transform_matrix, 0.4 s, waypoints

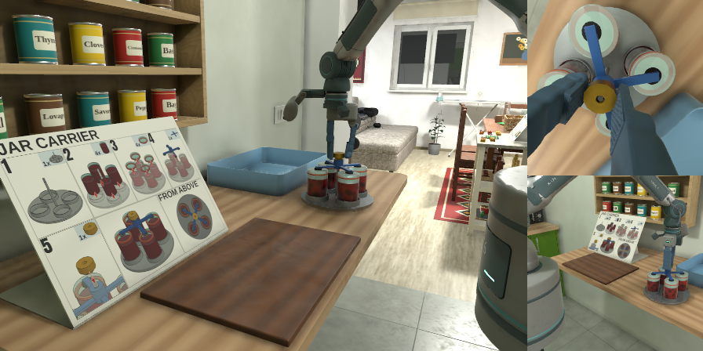R 494 -423 137, 0 1 -100, 99 15 0, 31. Base. Camera 346 700 361, 29 -92 -25, -95 -30 0
matrix: -0.146 0.989 -0.003 0.494 0.989 0.146 0.008 -0.423 0.009 -0.001 -1.000 0.137; gripper: 0.031
base: 0.000 0.000 0.000

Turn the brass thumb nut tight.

matrix: 0.186 0.983 -0.002 0.493 0.983 -0.186 -0.001 -0.427 -0.001 -0.002 -1.000 0.137; gripper: 0.019
